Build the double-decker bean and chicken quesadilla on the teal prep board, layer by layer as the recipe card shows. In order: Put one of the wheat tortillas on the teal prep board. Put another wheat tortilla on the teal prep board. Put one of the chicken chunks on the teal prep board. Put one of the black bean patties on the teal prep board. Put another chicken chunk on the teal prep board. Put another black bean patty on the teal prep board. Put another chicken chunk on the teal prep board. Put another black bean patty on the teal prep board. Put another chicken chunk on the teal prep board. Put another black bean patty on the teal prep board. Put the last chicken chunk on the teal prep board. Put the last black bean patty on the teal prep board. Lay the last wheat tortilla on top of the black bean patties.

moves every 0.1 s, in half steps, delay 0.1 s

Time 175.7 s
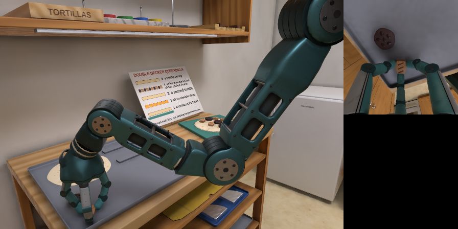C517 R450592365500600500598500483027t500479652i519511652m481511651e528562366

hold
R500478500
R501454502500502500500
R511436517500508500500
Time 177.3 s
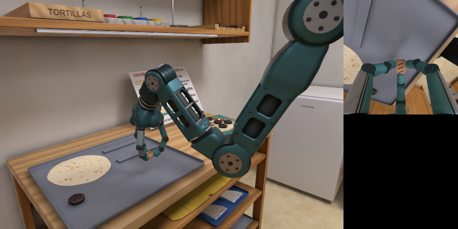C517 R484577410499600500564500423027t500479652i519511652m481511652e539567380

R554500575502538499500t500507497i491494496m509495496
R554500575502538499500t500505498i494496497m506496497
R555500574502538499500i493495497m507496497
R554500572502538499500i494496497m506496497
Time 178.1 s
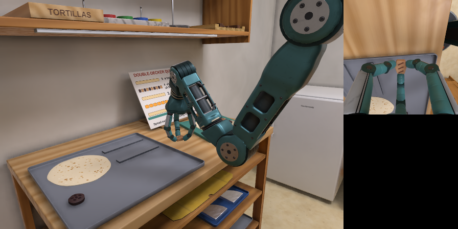C517 R509578443500600500512500401027t500479652i519511652m481511652e545567393

R558500579500538500500i494496497m506496497
R559498581502536499500i494495497
R559498581502536499500t500506498i492495497m507495497
R560500582502538499500t500507497i491494496m509495496
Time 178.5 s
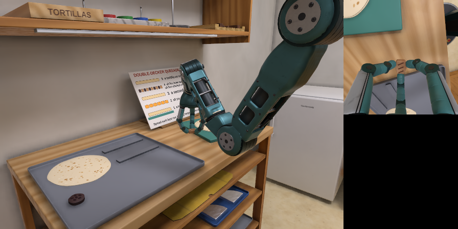C517 R522577461499600500484500401027t500479652i519511652m481511652e548564402

R562500584502536499500i491494496m509494496
R562500584502534499500i491494496
R563500586502534499500i491494496
R563500586500532500500i491494496
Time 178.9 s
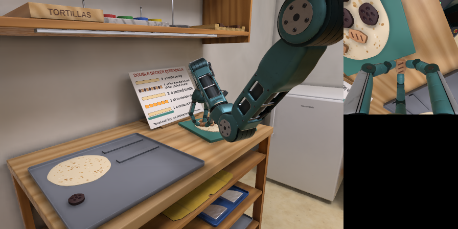C517 R536578479500600500457500410026t500479652i519511652m481511652e550559413

R559504581500530500500
R542518561503524500500
R525532536503514500500
R511540517502506499500
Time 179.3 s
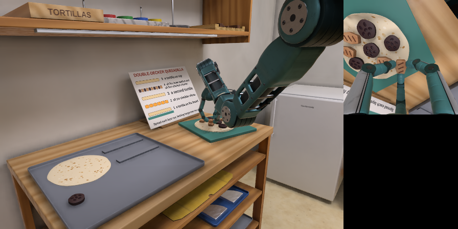C517 R547581495499600499440499420026t500479652i519511652m481511652e554552424

R504538505
R500524500t500506498i493495497m507495497
Rt500504498i494495497m505496497
Ri494495497
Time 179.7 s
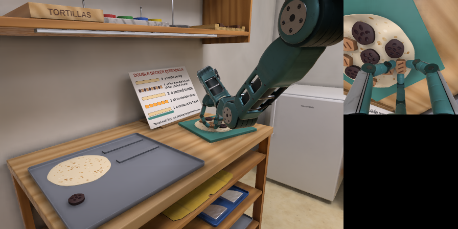C517 R548587496500600500439500421027t500479652i519511652m481511652e555553423

Ri494495497
Rt500504499i496497498m504497499
Rt500501500i499499500m501499500
Rt500499500i501500500m499500500
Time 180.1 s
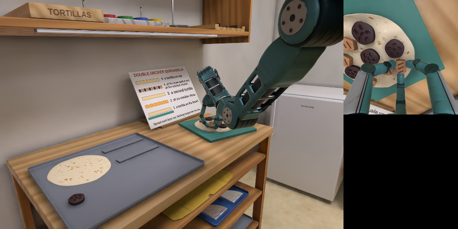C517 R548587496500600500439500421028t500478652i519511652m480511652e555553423

Rt500499500
Rt500498500i501501500m499501500
Rt500498500i502501500m498501500
Rt500494500i505503500m495503500
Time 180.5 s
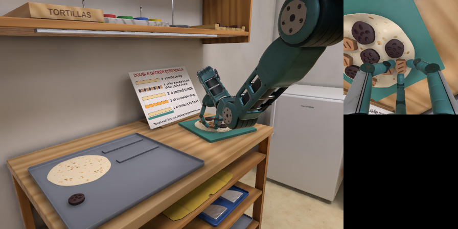C517 R548587496500600500439500421031t500476652i521512652m479512652e555553423

Rt500489500i510506500m490506500
Rt500488500i511506500m489506500
Rt500491500
hold
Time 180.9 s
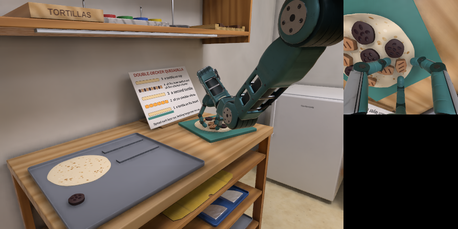C517 R548587496500600500439500421055t500464652i531518652m469518652e555553423

Ri502501500
R500496500
R497480497
R492462491500498500500
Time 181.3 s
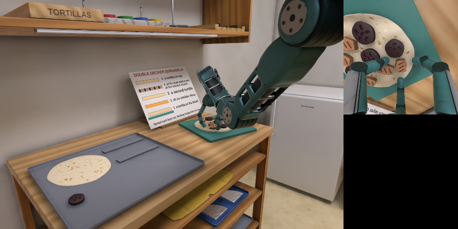C517 R548586496500600500439500421060t500461652i533519652m467519652e555553423

R472458469500490500500
R449466444500480500500
R433482428500474500500
R428494422500472500500
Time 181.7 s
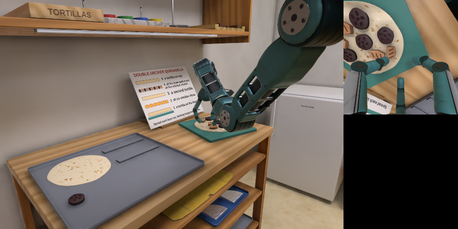C517 R540578488500600501447501415060t500461652i533519652m467519652e552554421

R428500422499472498500
R428502422497472500500
R428502422498470501500
R428502422498468501500
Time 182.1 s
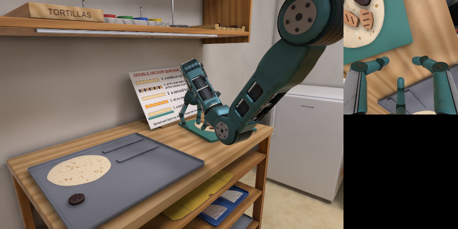C517 R524578470500600501467501406060t500461652i533519652m467519652e547560410

R428500422498468501500
R428500422498468501500
R429500424500468500500
R429500424499466498500
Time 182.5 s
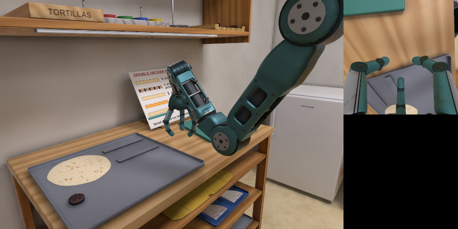C517 R508578453500600501491501400060t500461652i533519652m467519652e542563400

R428500422497466500500
R428500422498466501500
R429500424498466501500
R429500424498466501500
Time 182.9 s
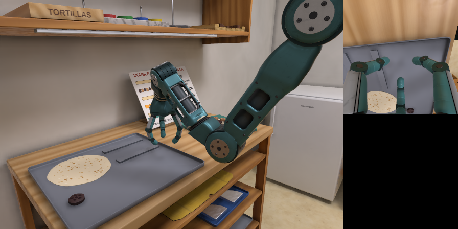C517 R492578436500600501517501401060t500461652i533519652m467519652e537564392

R428500422498466501500
R428500422498468501500
R428500422498468501500
R429500424500468500500
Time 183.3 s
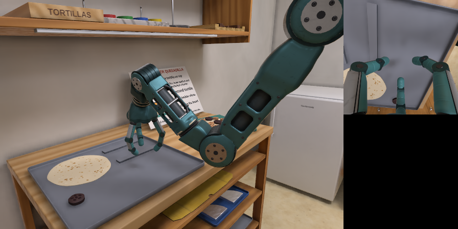C517 R476578419500600500541500409060t500461652i533519652m467519652e531563385

R429500424500470500500
R428498422500470503500
R428500422498470501500
R429500424498472501500
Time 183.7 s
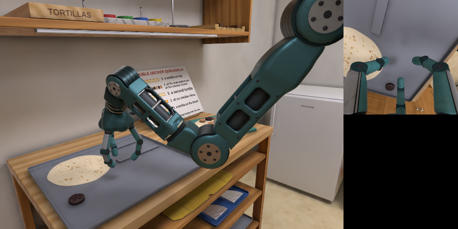C517 R460578402500600501562500421060t500461652i533519652m467519652e524559379

R429500424498474501500
R429502424498476501500
R433514428500476503500
R443530438500478503500
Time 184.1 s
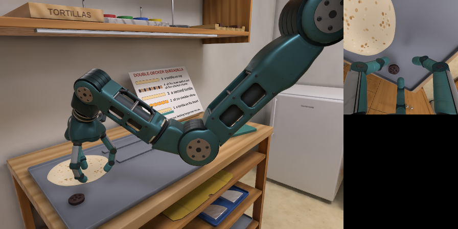C517 R444579385501600500576500435060t500461652i533519652m467519652e516553372

R467540463
R487538487
R498528501
R501514502
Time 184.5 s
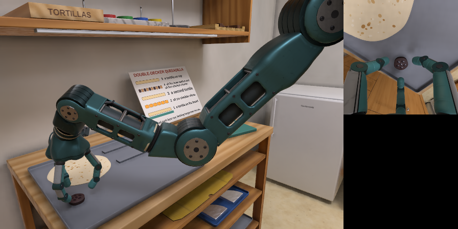C517 R438587378500600500581500441060t500461652i533519652m467519652e513551368

R501504502500500500500
hold
hold
R500514500t500505500i495497500m504498500
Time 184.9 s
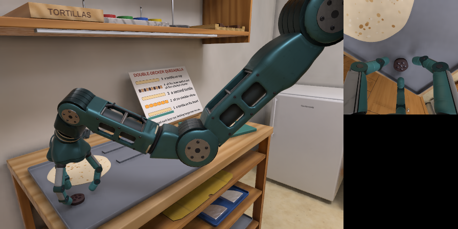C517 R438588378500600500581500441060t500461652i533519652m467519652e514552368

R502528499500498500500t500511500i490495500m509495500
R502522499t500511500i490494500m510494500
R500510497t500504500i497498500m503498500
Rt500504499i495497498m505497499
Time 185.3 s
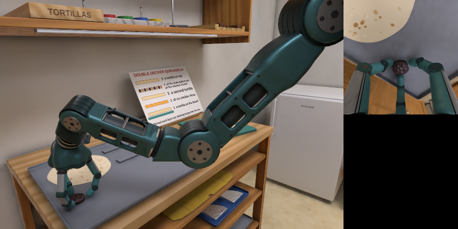C517 R438592378500600500581500442040t500472652i525514652m475514652e515553368

Rt500502500i498499500m501499500
Rt500504500i497498500m503498500
Rt500501500i499499500m501499500
Rt500504498i494497497m506497497
Rt500507497i490494496m510494496
R501496502
R501478502i491495496
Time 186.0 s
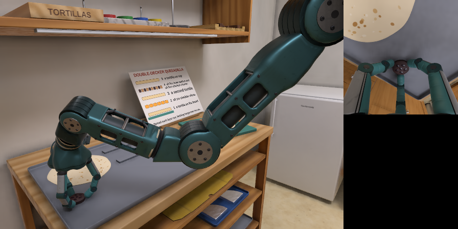C517 R438592378500600500581500442035t500474652i522513652m477513651e515553368

R503456503500502500500
R512436518500506500500
R528432537500512500500
R545456561500520500500
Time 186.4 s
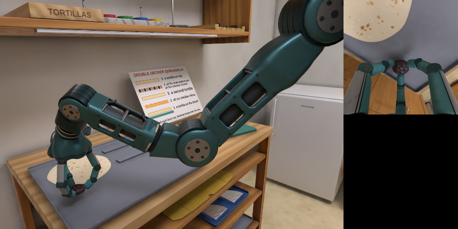C517 R439583380500600500580500440035t500474652i522513651m478513652e514552369

R559484578500526500500
R566498586499528498500
R566500586499528498500
R566500586502528499500
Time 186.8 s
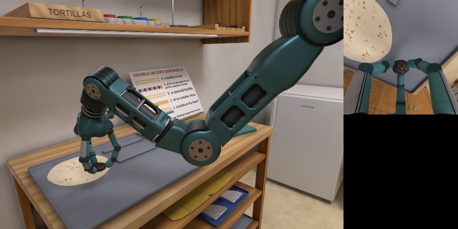C517 R451577395499600500568500427035t500474652i522513651m478513652e518556375

R566500586502530499500
R566500586500532497500
R566502586500534497500
R564502584500532500500
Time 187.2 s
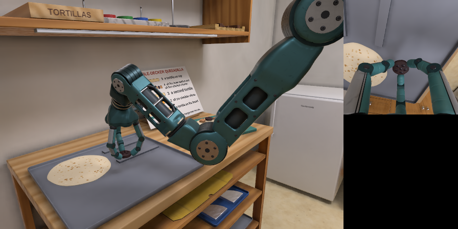C517 R466577414500600500549500413035t500474652i522513651m478513652e525559383

R564500584500532500500
R566498586502532499500
R566500586502534499500
R564500584502534499500
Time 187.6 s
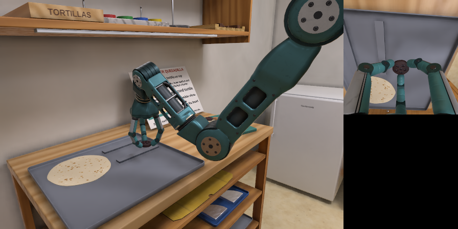C517 R480577433499600500526500404035t500474652i522513651m478513652e531561391

R564500584502534499500
R566500586500534500500
R564500587500532500500
R564498587502532499500
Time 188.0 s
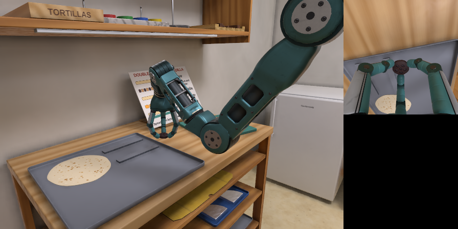C517 R495578451499600500500500400035t500474652i522513651m478513652e535560400

R566500586502532499500
R564500584502530499500
R564500584502530499500
R566498586500530500500
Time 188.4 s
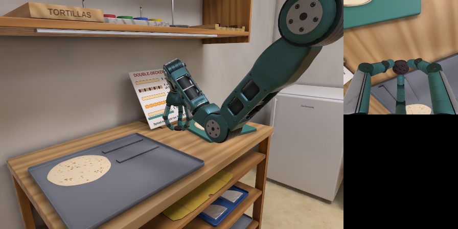C517 R510578470500600500476500403035t500474652i522513651m478513652e539557410

R566498586500528500500
R566500586502526499500
R564500584503526500500
R563500583503526500500
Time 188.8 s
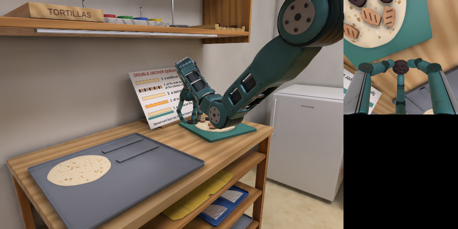C517 R524578489500600499456499410035t500474652i522513651m478513652e544550422

R562504578502524499500
R547518560502518499500
R529532538502512499500
R512540518
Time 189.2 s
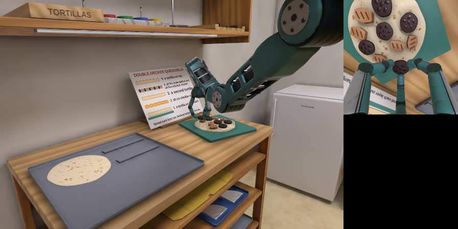C517 R537579506500600499441499419035t500474652i522513651m478513652e549541433

R502538506503502500500
R500524500
Ri492495497m508494497
Ri492495497m508494497
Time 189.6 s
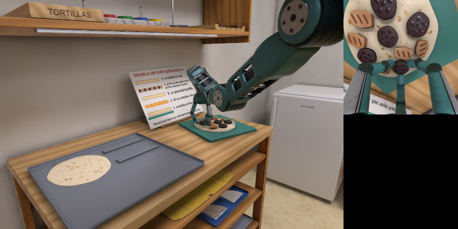C517 R539587508500600500439500421035t500474652i522513651m478513652e550541433

Ri492494497m508494497
Rt500505498i494496497m506495497
Rt500502499i498499499m502498499
Rt500499500i501500500m499500500
Rt500499500m499501500
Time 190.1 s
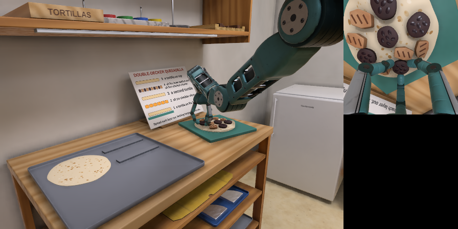C517 R539587508500600500439500421035t500474652i522513652m477513652e550542433

Rt500498500i501501500m498501500
Rt500497500i502501500m498501500
Ri502501500
Rt500498500i502501500m498501500
R500496500i502501500
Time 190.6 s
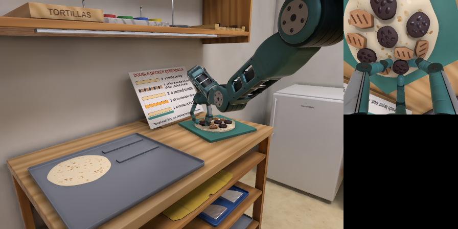C517 R539587508500600500439500421042t500470652i525514652m475515652e550542433

R497478500t500499500i502501500
R491458495500498500500
R467456476500486500500i501501501m499501501
R440466456500476500500
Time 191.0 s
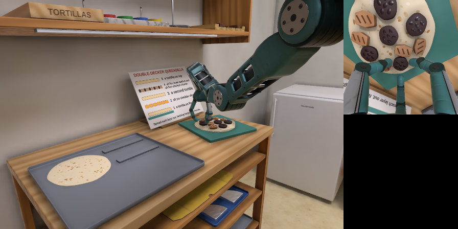C517 R538582508500600501439500421045t500469652i527515652m473515652e549541433

R423482442499470498500
R414494436499466498500t500499501
R411500436498464501500
R412500435498464501500
